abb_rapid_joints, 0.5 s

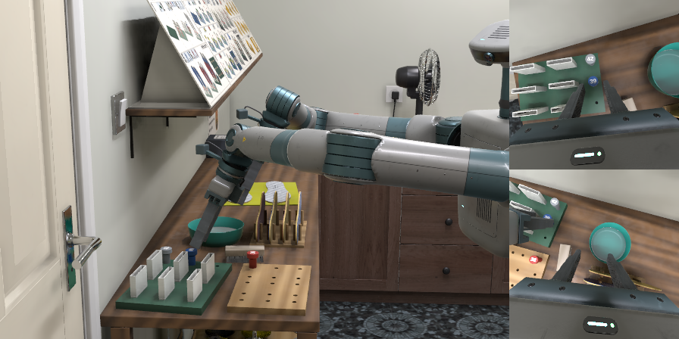R joints 88 50 -69 116 73 -101 71, 634 -283 948, 42 -7 -91, -16 -99 0, 64. L joints 100 1 -99 70 83 -69 51, 755 -129 890, 39 -15 -91, -37 -93 -1, 46. Torso joints 561. Base. Camera 931 1588 1446, -17 -96 -22, -98 18 -1
T_ROB_R: MoveAbsJ [87.7,49.6,-68.5,116.5,72.7,-101.0,70.5], vmax, fine, tool0;
T_ROB_R: g_MoveTo 64.3;
T_ROB_L: MoveAbsJ [100.1,0.6,-98.7,70.0,82.8,-69.2,50.9], vmax, fine, tool0;
T_ROB_L: g_MoveTo 46.2;
Set_torso [561.4];
Set_base [0.0,0.0,0.0];

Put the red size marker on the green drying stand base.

T_ROB_R: MoveAbsJ [87.6,49.7,-68.6,116.4,72.7,-101.0,70.5], vmax, fine, tool0;
T_ROB_L: MoveAbsJ [105.1,8.4,-100.2,97.5,79.2,-72.6,74.9], vmax, fine, tool0;
